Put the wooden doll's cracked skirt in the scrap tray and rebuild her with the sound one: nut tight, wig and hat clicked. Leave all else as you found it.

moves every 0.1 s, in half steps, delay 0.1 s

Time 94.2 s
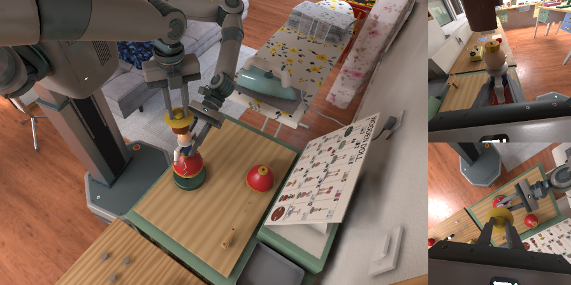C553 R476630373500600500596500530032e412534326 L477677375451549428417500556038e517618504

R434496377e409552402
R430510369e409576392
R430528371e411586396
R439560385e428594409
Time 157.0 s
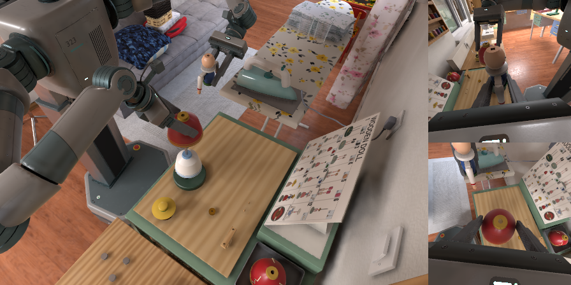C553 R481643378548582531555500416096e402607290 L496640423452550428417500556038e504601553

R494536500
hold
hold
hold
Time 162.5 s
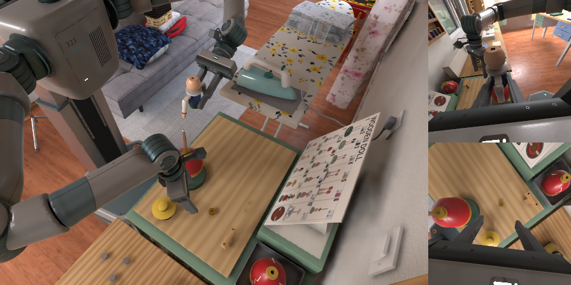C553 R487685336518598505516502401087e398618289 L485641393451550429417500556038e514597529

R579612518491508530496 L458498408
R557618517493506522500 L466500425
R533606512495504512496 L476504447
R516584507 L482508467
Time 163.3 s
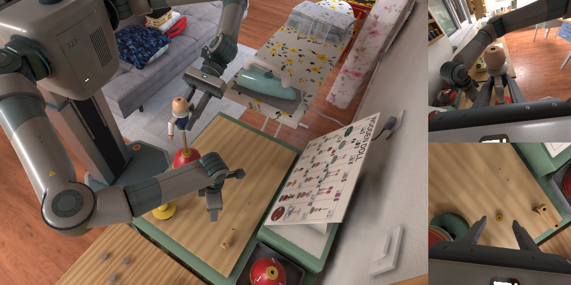C553 R501712339500600500511500401071e424630305 L477643375452550428417500555038e517595508

R498500502500500500496
hold
R498498500500500498496
hold
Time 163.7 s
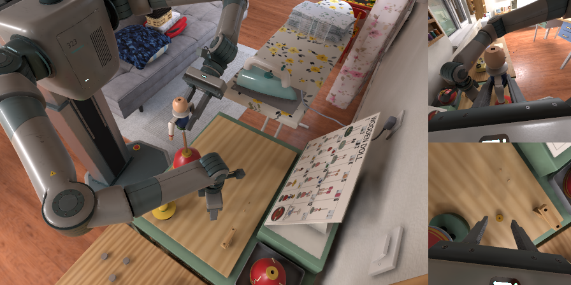C553 R501712339499600500511500401063e424631305 L477643375452550428417500555038e517595508

R498496502500500500496
hold
R500498502500500500496
hold
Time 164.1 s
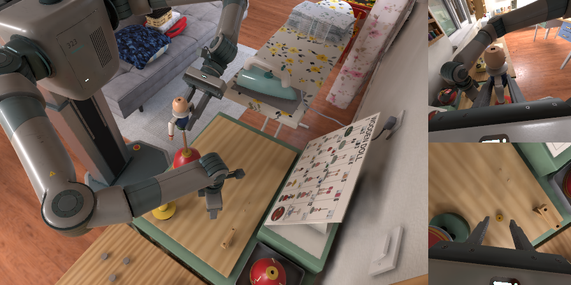C553 R501712339500600500511500401055e424631305 L477643375452550428417500555038e517595508

R498498500500500500496
hold
R498498502500500500496
hold
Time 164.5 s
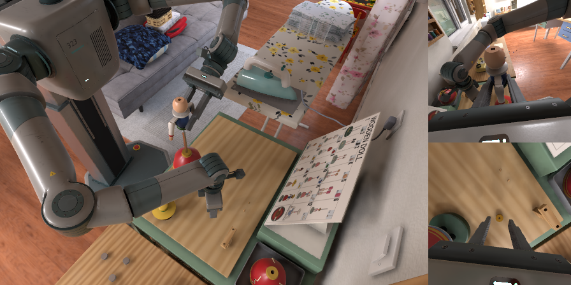C553 R501712339500600501511501401051e424631305 L477643375452550428417500555038e517595508

R498502502500500500496 L498502500
R498508502 L498506500
R498520500500500500496 L496514500
R498534502 L496518500
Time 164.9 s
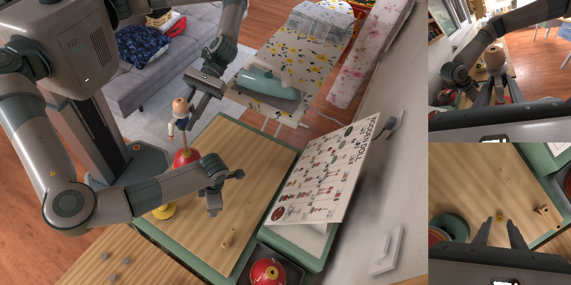C553 R501713339499600501511501401043e424631305 L477644375452550428417500555038e517595508

R496542502 L496520502
R496540502 L498522502
R496528502 L498522502
R498514502 L498524502
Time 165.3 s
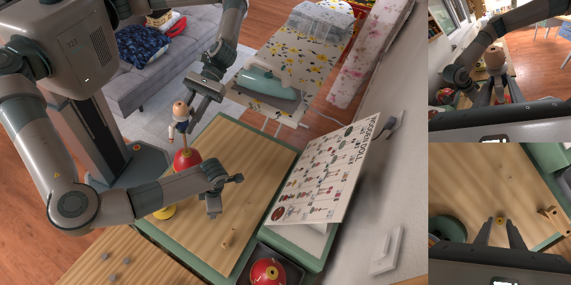C553 R501719339499600501511501401039e424634306 L477647375452550428417500555038e517597507

R498506502498500498475 L498528502
L498536502
L498544502
R498498500500500500500 L498548500
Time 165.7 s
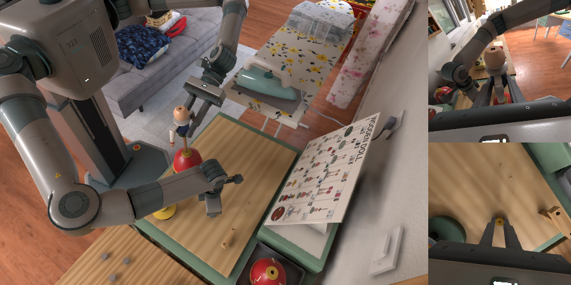C553 R501721339500600500511500401024e424635307 L477652375452550428417500555038e518600507

L498550500
L498550502
L498550502e500536494
L498550502e500532490
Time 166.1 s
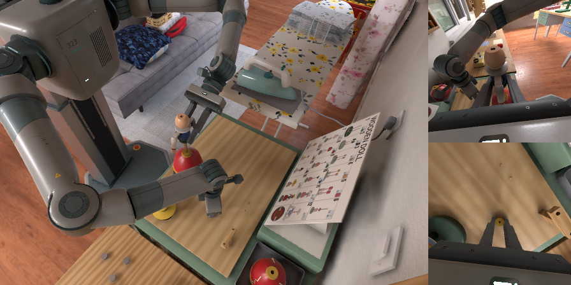C553 R501721339500600500511500401024e424635307 L477660375452550428417500555038e518606506

L498550502e500532494
R498500502 L498552502e498542492
L498550502
L498548502
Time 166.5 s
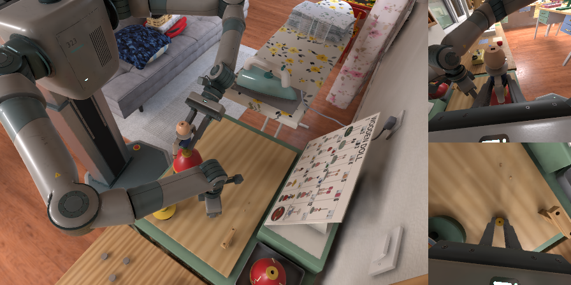C553 R501721339500600500511500401023e424635307 L477669375452550428417500555038e518611505

L496546502
L498536502
L498528500
L498522500
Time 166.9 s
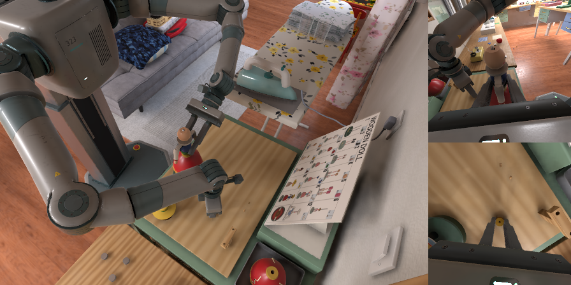C553 R501721339500600500511500401023e424634307 L477676375452550428417500555038e517617505

L498518502
L498514502
L498516502
hold
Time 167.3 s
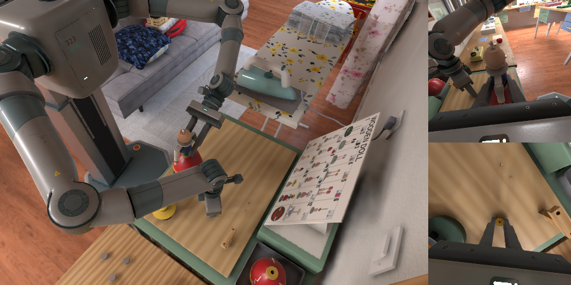C553 R501721339500600500511500401023e424634307 L477677375452549427417500555038e517619505

hold
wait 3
R502498500
hold
hold
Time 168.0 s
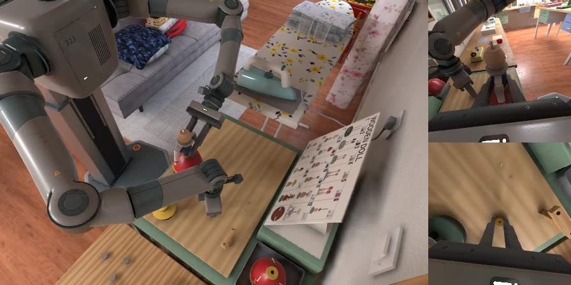C553 R501721339500600500511500401023e424634307 L477678375452548427417500555038e517620505

hold
hold
R500486500 L498512502
R498470500 L498508502
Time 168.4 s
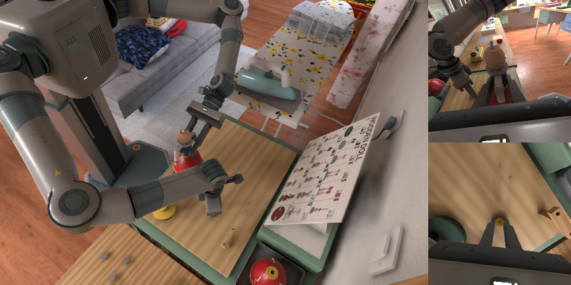C553 R501721339500600500511500401023e424634307 L477678375452548427417500555038e517620505

R498438500500498500500
R498408500500494500500
R500378500500492500500
R498360500500488502500
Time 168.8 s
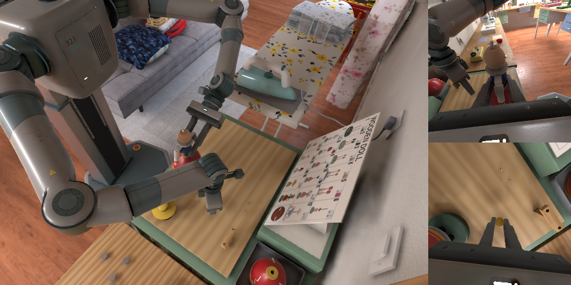C553 R501711339500600500513500401023e424631306 L477678375452549427417500555038e517620505

R498350502500486502500
R498348502500486502500
R498346500500486500500
R498346502500486500500
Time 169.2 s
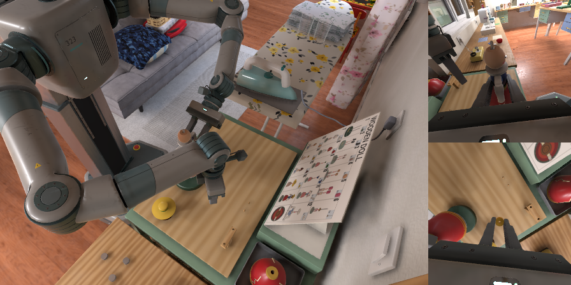C553 R501688339500600500520500402023e424619303 L477678375452549427417500555038e517620505

R494346506500486500500
R491350516500486502500
R482356537500484502500
R473368557500484502500
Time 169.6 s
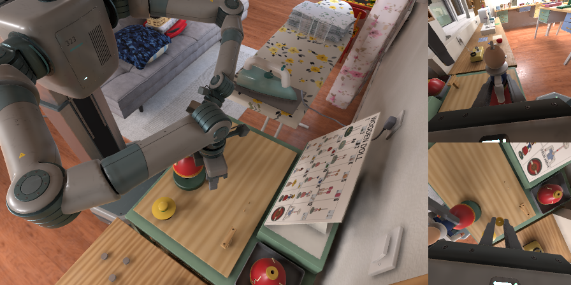C553 R500664341500600500527500404023e424607302 L477678375452549427417500555038e517620505

R460388584500486502500
R451412604500486502500
R442442621500486502500
R438466629500484500500
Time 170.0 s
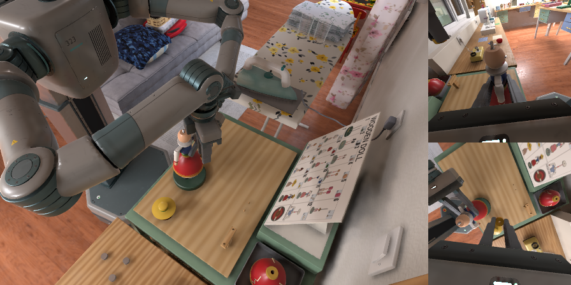C553 R494647353500600500535500406023e427597304 L477678375452549427417500555038e517620505

R438484627500486500500
R443494619502486502500e536486532
R454500594502488502500e531492529
R469502568
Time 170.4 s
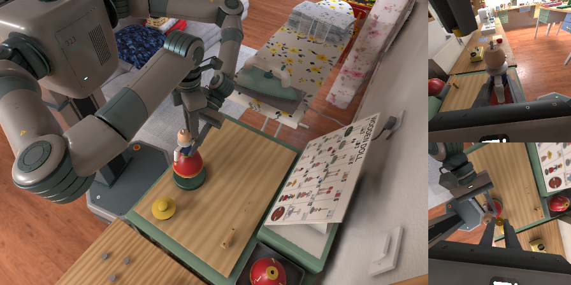C553 R485644373500600499543499410023e432594309 L477678375452549427417500555038e517620505

R482502539
hold
R494500506500498500500
hold
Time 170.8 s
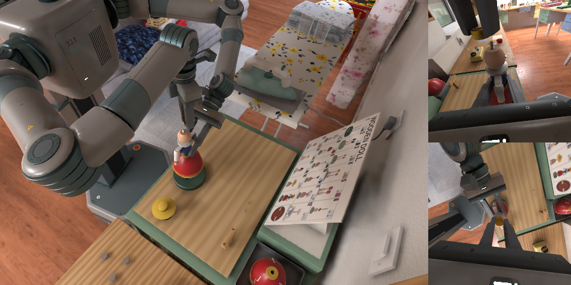C553 R482644379500600500545500411023e435593311 L477678375452549427417500555038e517620505

hold
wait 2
R494500498
R488502495
R477506489
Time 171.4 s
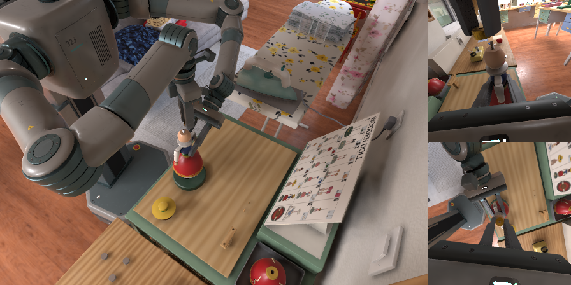C553 R482644379500600500546500411024e435593311 L477678375452549427417500555038e517620505

R473510487
R477514489
R486518495
R492520496
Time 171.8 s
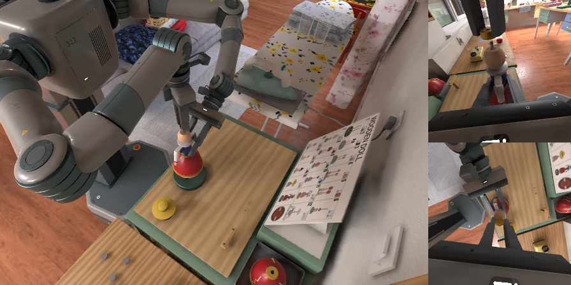C553 R479646377500600500546500411023e432594309 L477678375452549427417500555038e517620505

R496520500
R498516500
R498512500
R498508500
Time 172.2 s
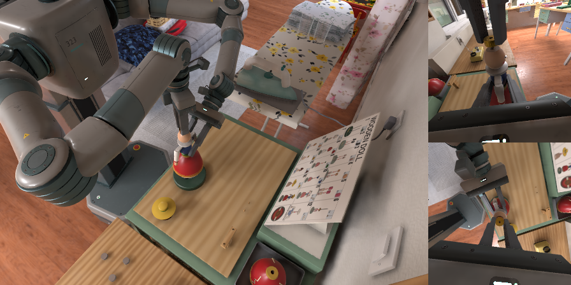C553 R478649377500600500546500411023e432596308 L477678375452549427417500555038e517620505

hold
hold
hold
R498500500500548500500e490444500
R498500500500594500500e484424499
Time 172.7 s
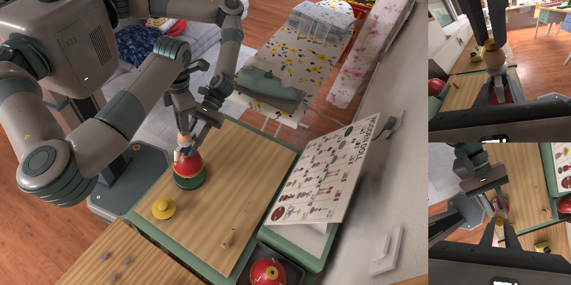C553 R478650377500600500546500411023e432597308 L477678375452549427417500555038e517620505

R498500500500634500500
R498500500500648500500e490452502
R498500500500654500500
R498500500500656500500
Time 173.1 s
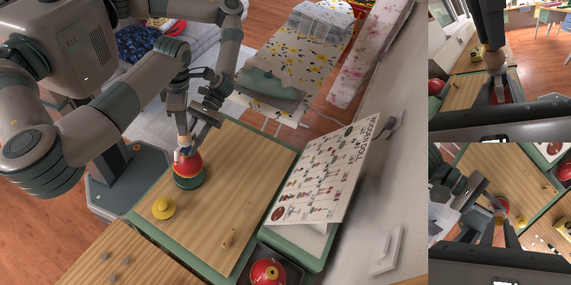C553 R478650377500600500499500400023e429587308 L477678375452549427417500555038e517620505

R498500500500656500500e494476500
R498500498500656500500
R498500498500656500500
R498500498500656500500e494470504
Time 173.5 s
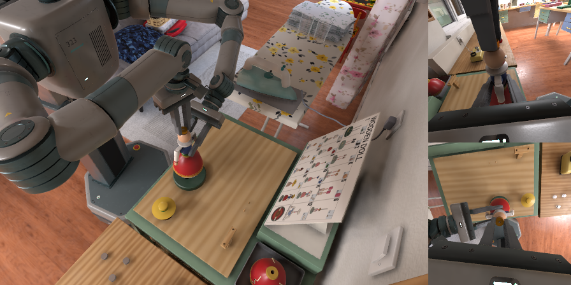C553 R478650377500600500418500443023e429582309 L477678375452549427417500555038e517620505

R496500498500656500500
R496500498500656500500
R496500498500656500500
R498500498500656500500e498472510
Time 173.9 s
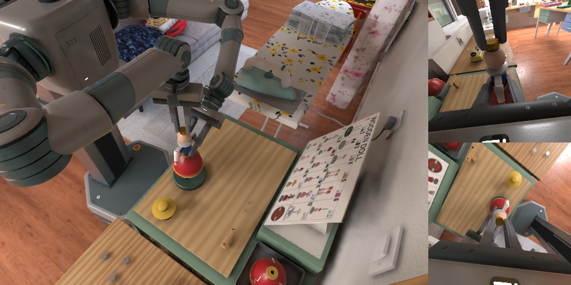C553 R478650377500600501403500524023e427578309 L477678375452549427417500555038e517620505

R498500498500656502500
R498500500500656502500
R496500500498656502500e499468512
R496500500498656500500
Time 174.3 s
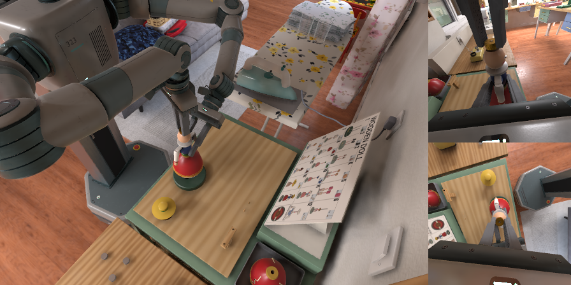C553 R479650377500600501454500589023e427573310 L477678375452549427417500555038e517620505

R496500500498656500500
R496500498500656500500e497464514
R496500498500656500500
R496500498500658500500
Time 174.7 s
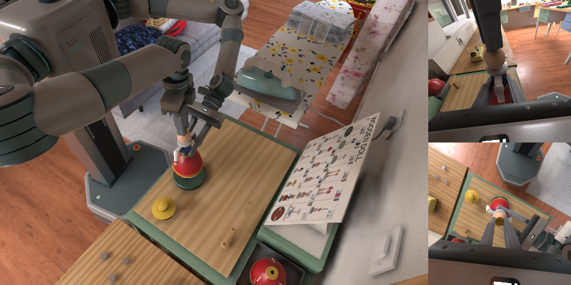C553 R478650377500600500536500593023e426568312 L477678375452549427417501555038e517620505

R496500500500660502500e499462520
R496500500500662502500
R496500500500660502500
R496500500498640502500
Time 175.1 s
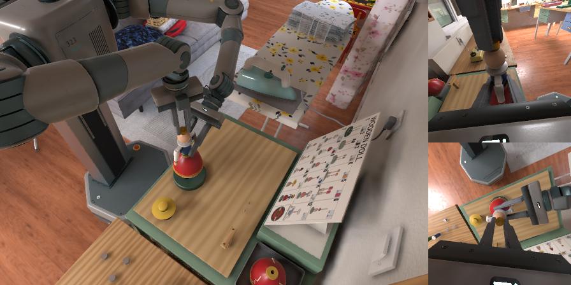C553 R478650377500600500595500533023e425561315 L477678375452549427417501555038e517620505

R496500500498612502510
R498500500500570502500
R498498500500538500500
R500498500500514500500
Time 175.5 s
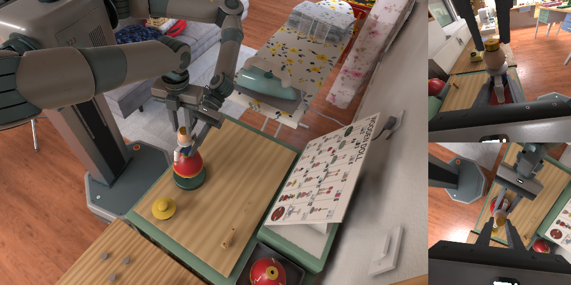C553 R478651377500600500594500467033e424556317 L477678375452549427417500555038e517620505

R498498500500496500500
R498498500500450500500e506512498
R498498500500402500500
R500498500500364500500
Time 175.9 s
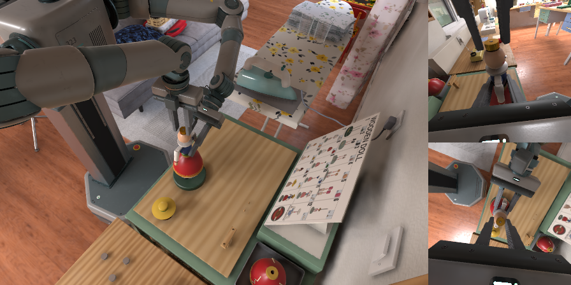C553 R478650377500600500594500466033e424556317 L477678375452549427417500555038e517620505

R500500500500346500500
R500500500500342500500e509546482
R498500500500342500500
R498498502500342500500
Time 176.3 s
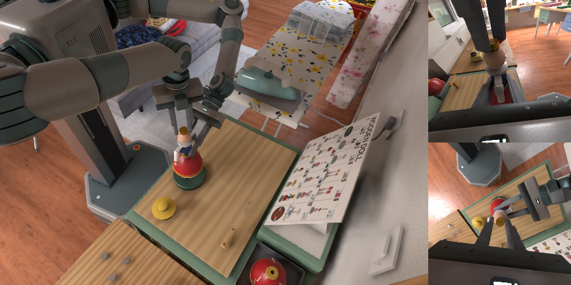C553 R478650377500600500591500542033e425562314 L477678375452549427417500555038e517620505

R498500500500344500500e507540486
R500498500500344500500
R498500500500344500500
R498498500500344500500e505536488
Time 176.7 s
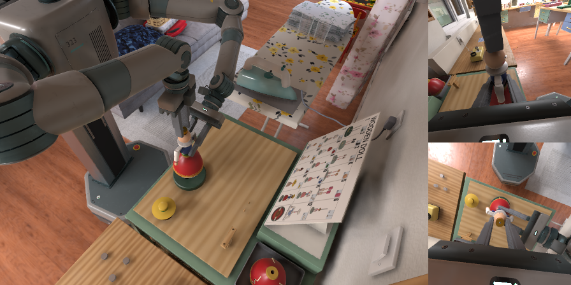C553 R478650377500600500538500593033e426568312 L477678375452549427417500555038e517620505

R498500500500344500500
R498498500500344500500
R498500502500344500500e508532494
R498500500500344500500
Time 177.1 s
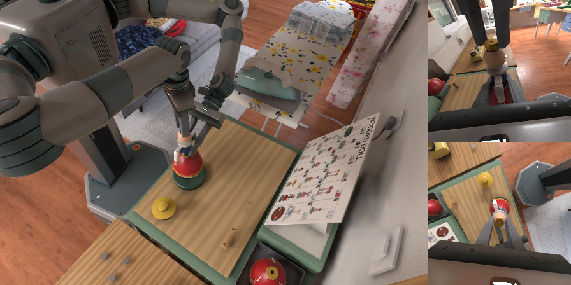C553 R478650377500600500446500584033e427574310 L477678375452549427417500555038e517620505

R498500502500344500500
R498498502500344500500
R498498500500344500500e508530498
R500498500500344500500
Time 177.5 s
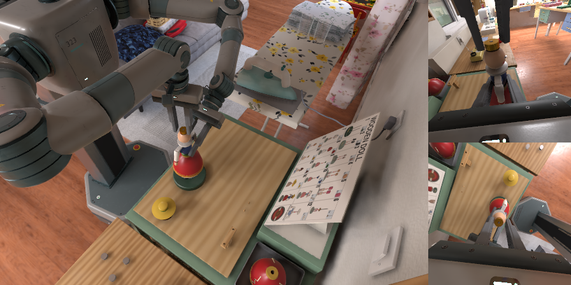C553 R478650377500600500403500525033e428579309 L477678375452549427417500555038e517620505

R500500500500344500500
R500500500500344500500
R498500500498344500500e508526500
R498498500498344500500
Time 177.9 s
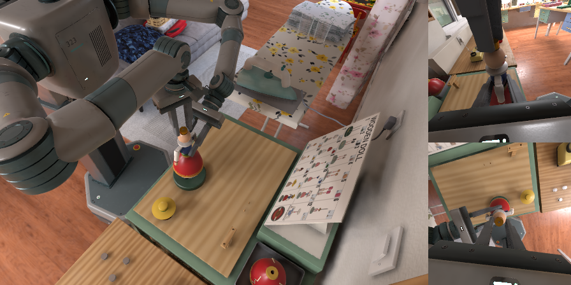C553 R478650377500600501417501444033e428584308 L477678375452549427417500555038e517620505

R498498500498344500500
R498500502500348500500e508524502
R498500500500368500500
R498500500500394500481
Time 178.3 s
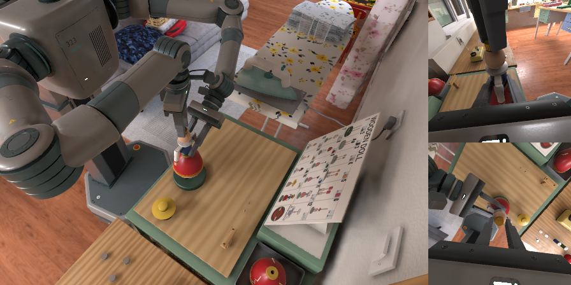C553 R478650377500600500498500400033e429587308 L477678375452549427417500555038e517620505

R498498500500432500500
R498498500498462500500
hold
hold
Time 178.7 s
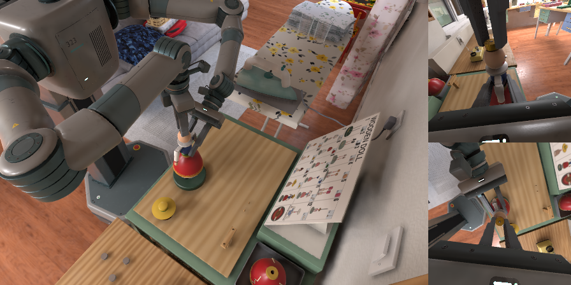C553 R478651377500600500544500410024e430589308 L477678375452549427417500555038e517620505

R498498500500500500500
hold
hold
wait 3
R496496502
